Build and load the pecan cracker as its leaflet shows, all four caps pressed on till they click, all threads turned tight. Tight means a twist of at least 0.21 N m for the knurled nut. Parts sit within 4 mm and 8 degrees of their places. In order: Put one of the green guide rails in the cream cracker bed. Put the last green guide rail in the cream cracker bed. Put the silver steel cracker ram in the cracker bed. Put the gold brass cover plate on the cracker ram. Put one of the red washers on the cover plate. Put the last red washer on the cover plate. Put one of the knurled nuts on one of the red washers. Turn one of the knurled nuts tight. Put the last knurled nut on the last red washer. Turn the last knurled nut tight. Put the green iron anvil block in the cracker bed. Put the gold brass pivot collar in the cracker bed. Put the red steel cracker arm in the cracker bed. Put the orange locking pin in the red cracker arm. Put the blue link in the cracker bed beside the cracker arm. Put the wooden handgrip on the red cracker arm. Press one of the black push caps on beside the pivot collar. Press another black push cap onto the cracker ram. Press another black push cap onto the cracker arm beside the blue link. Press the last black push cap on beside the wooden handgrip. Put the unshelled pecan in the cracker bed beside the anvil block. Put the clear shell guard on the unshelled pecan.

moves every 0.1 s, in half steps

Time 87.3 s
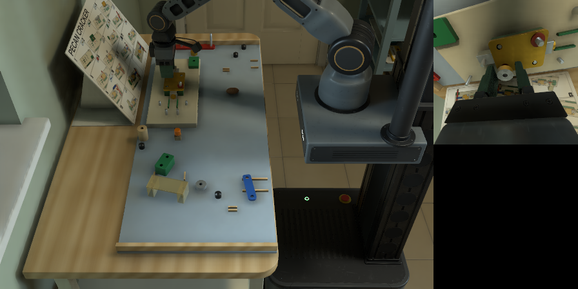C544 R457737578500600500498500400035e526644556

R500500500500476500500
R500500500500434500500
R500500500500404500500
R501500501500394500500
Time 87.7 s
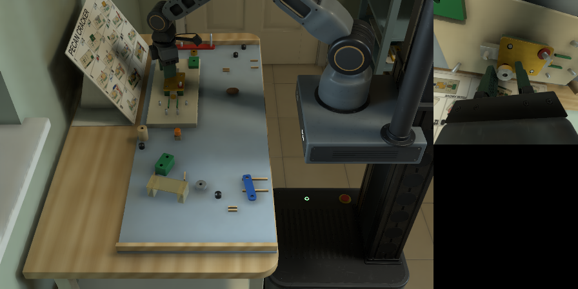C544 R457737578500600500546500411035e526644556

R501500501499392499500
R500500500499392499500
R500500500499392501500
R500500500499392501500
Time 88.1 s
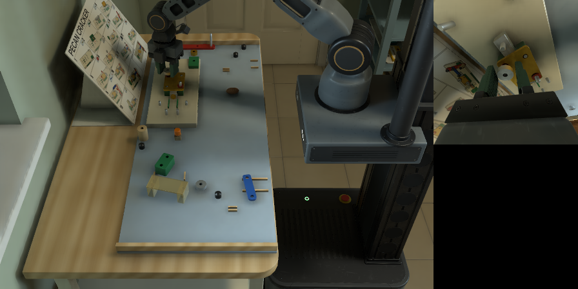C544 R457737578500600500595500469035e526644556

R500500500500392500500
R500500500500392500500
R500500500500392500500
R500498500500392500500
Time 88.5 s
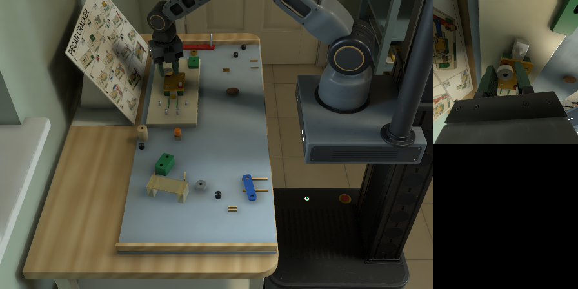C544 R457737578500600500589500546035e526644556

R500500500500392500500
R500500500500392500500
R500500500500392500500
R500500500500392500500
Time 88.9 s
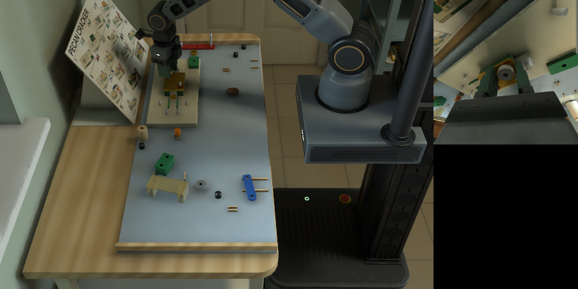C544 R457737578500600500530500595035e526644556

R500500500500392500500
R500500500500392500500
R500500500500392500500
R500500500500392500500
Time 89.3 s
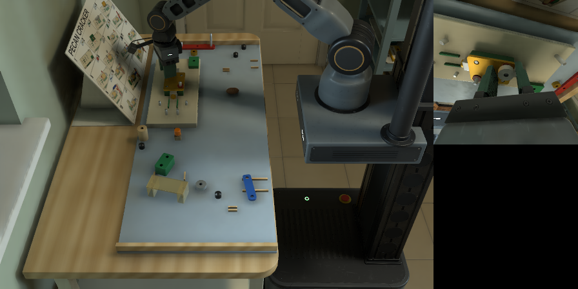C544 R457737578500600500454500589035e526644556

R500500500500392500500
R500500500500392500500
R500500500500392500500
R500500500500392500500
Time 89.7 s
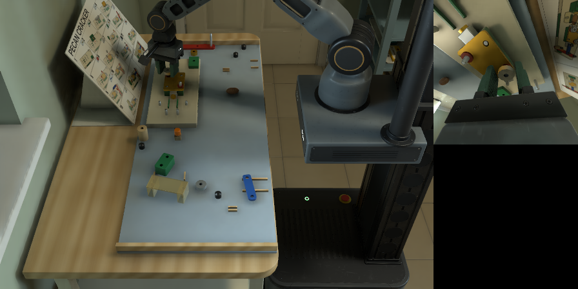C544 R457737578500600500405500531035e526644556

R500500500500392500500
R500500500500392500500
R500500500500392500500
R500500500500392500500
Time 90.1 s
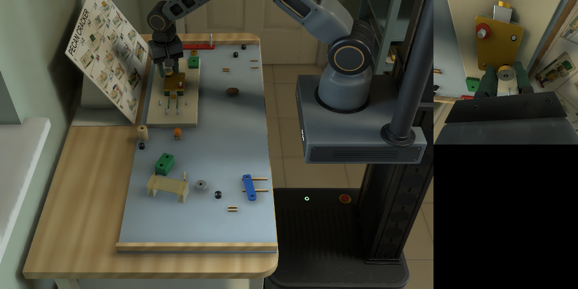C544 R457737578500600500411500454035e526644556

R500500500500414500465
R500500500500458500500
R500500500500488500500
hold
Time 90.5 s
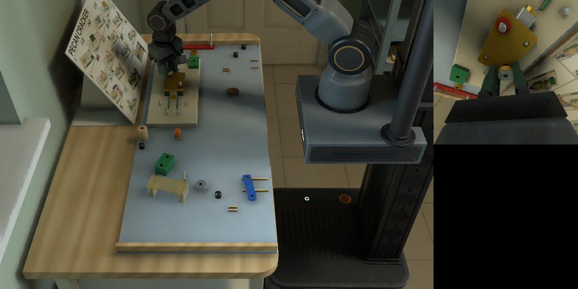C544 R457737578500600500428500430026e526644556

hold
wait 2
R500500500500544500500
R500500500500588500500
R500500500500608500500
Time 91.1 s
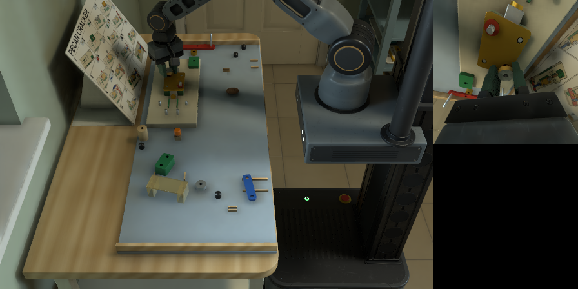C544 R457737578500600500410500455026e526644556

R500500500500608500500
R500500500500608500500
R500500500500608500500
R500500500500608500500
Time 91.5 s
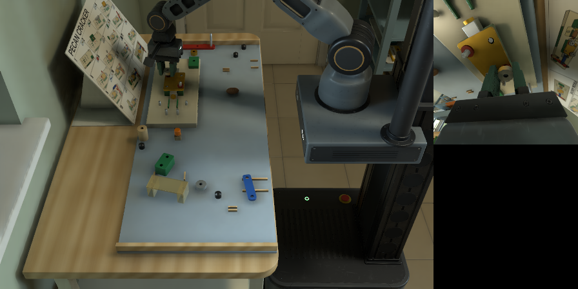C544 R457737578500600500405500532026e526644556

R501500501500608500500
R501500501500608500500
R501500501500608500500
R503500500500608500500
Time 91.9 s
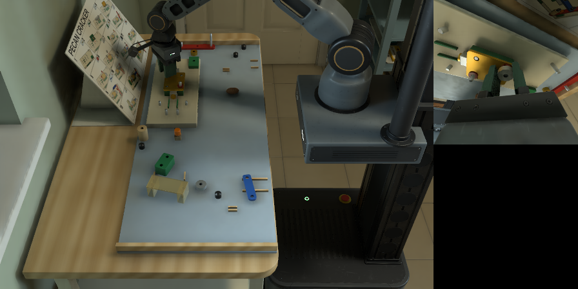C544 R457737578500600500455500589026e526644556

R503500500500608500500
R501500499500608500500
R501500499500608500500
R501500499499608499500
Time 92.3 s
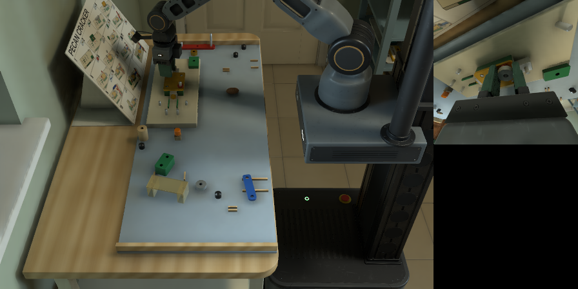C544 R457737578500600500531500595026e526644556

R501500499499610499500
R501500499499610499500
R501500499499608499500
R501500499499608499500
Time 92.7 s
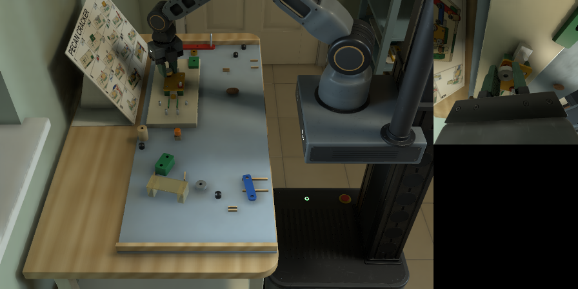C544 R457737578500600500590500545026e526644556

R501500499499608499500
R501500499499608499500
R501500499499608499500
R500500497499608499500
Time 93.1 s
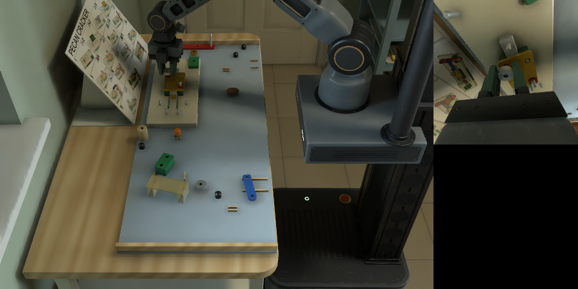C544 R457737578500600500595500468026e526644556

R500500497499608499500
R500500497499608499500
R500500497499608499500
R499500499499608499500
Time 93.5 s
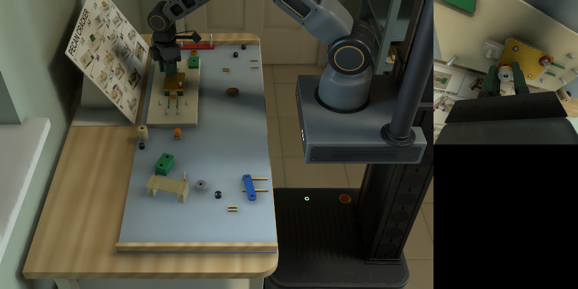C544 R457737578500600500545500411026e526644556

R499498499499602499500
R499498499500566500500
hold
hold
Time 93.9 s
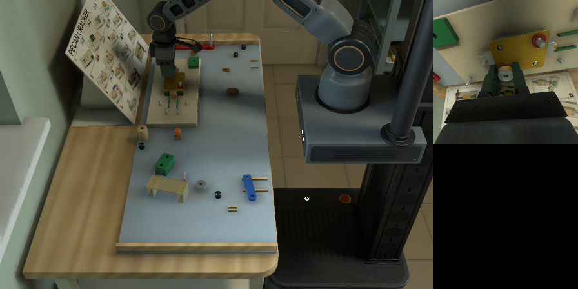C544 R457738578500600500497500400026e526644556

hold
R499498499500500500510
R499498499500500500509
hold
hold
